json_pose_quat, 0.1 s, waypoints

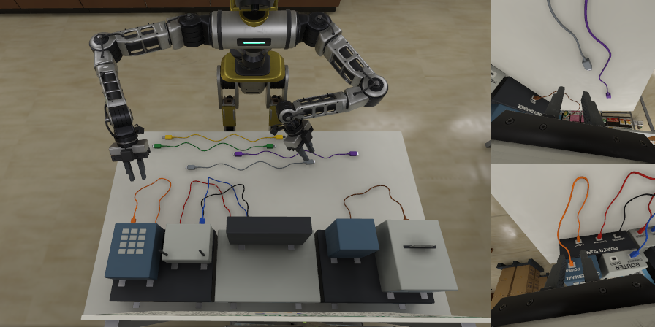R 545 -391 977, 59 7 -80, -12 99 0, 28. L 423 204 907, 32 48 -82, -83 55 0, 33. Base. Camera 933 -19 1864, -44 -1 -90, 0 100 -1
{"right": {"position": [0.545, -0.391, 0.977], "rotation": [0.312, -0.060, 0.948, 0.018], "gripper": 0.028}, "left": {"position": [0.423, 0.204, 0.907], "rotation": [0.266, -0.450, 0.841, 0.143], "gripper": 0.033}, "base": [0.000, 0.000, 0.000]}

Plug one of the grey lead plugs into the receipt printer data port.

{"right": {"position": [0.434, -0.378, 0.978], "rotation": [0.306, -0.122, 0.943, 0.039]}, "left": {"position": [0.412, 0.202, 0.870], "rotation": [0.222, -0.643, 0.704, 0.203]}}
